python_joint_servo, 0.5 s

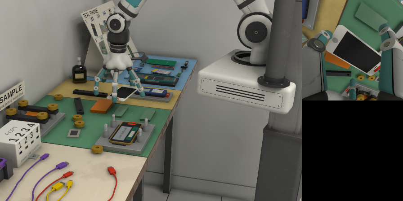R joints -16 28 117 -1 33 -66, 513 128 90, 2 0 -100, 14 99 0, 147, tips 0 -84 147, 94 -30 143, 49 69 146, -45 62 148, -101 -33 139. Torso joints 723. Base. Camera -335 1358 654, 46 -80 -37, -86 -51 3
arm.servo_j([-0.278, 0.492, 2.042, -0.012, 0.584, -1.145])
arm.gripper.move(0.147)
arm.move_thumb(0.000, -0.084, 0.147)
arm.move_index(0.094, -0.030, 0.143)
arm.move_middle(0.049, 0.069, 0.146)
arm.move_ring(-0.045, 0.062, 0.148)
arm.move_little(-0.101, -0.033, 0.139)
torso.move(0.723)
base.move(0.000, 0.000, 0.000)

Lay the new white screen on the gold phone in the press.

arm.servo_j([-0.408, 0.431, 2.127, -0.033, 0.582, -0.123])
arm.gripper.move(0.132)
arm.move_thumb(0.000, -0.080, 0.148)
arm.move_index(0.096, -0.031, 0.141)
arm.move_middle(0.046, 0.062, 0.148)
arm.move_little(-0.100, -0.032, 0.139)
